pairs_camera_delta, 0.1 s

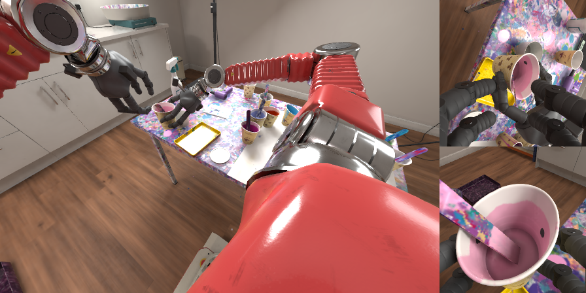R -202 -114 569, -81 49 31, -19 -73 66, 53, tips 18 -34 146, 18 35 147, -18 30 146, -18 -32 146. L -222 -136 422, 5 14 99, 8 -99 14, 33, tips 18 25 147, 18 -25 147, -18 -25 147, -18 25 147. Camera 505, 0 -67 -74

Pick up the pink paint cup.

R: position x=+0 y=+0 z=+0 grip=-14 thumb thumb_x=+0 thumb_y=+10 thumb_z=-2 index index_x=+0 index_y=-18 index_z=-4 middle middle_x=+0 middle_y=-12 middle_z=-3 ring ring_x=+0 ring_y=+15 ring_z=-3 | L: position x=+2 y=+1 z=+18 grip=-10 thumb thumb_x=+0 thumb_y=-4 thumb_z=+0 index index_x=+0 index_y=+5 index_z=+0 middle middle_x=+0 middle_y=+5 middle_z=+0 ring ring_x=+0 ring_y=-4 ring_z=+0
